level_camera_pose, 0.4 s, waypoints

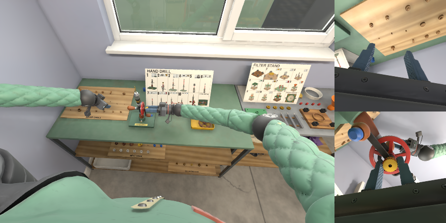R -125 749 603, -100 -1 4, -4 -41 -91, 30. L -406 726 629, 4 83 56, -79 -32 53, 60. Base. Camera 895, 0 79 61, 100 0 0
R469687401400499504496459409030 L398682407504583556421468553060 B500500500

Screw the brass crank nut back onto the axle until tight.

R469688401400500504496455411000
